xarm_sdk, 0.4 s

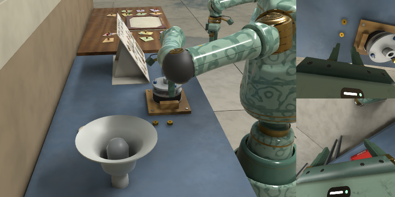R 353 -433 136, 0 0 -100, 0 100 0, 110. L 396 185 139, 0 0 -100, 37 -93 0, 34. Base. Camera 86 1215 688, 32 -82 -47, -93 -36 -1
right.set_servo_cartesian([352.7, -433.4, 136.1, 179.9, -0.2, -179.7])
right.set_gripper_position(850)
left.set_servo_cartesian([396.5, 185.2, 138.8, 179.7, -0.1, 21.7])
left.set_gripper_position(266)
base.move(0.0, 0.0, 0.0)

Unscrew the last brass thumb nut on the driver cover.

right.set_servo_cartesian([352.8, -433.5, 135.9, 179.8, -0.2, -179.7])
left.set_servo_cartesian([415.0, 122.4, 165.0, 180.3, -0.2, -30.0])
base.move(-0.1, 0.0, 0.0)
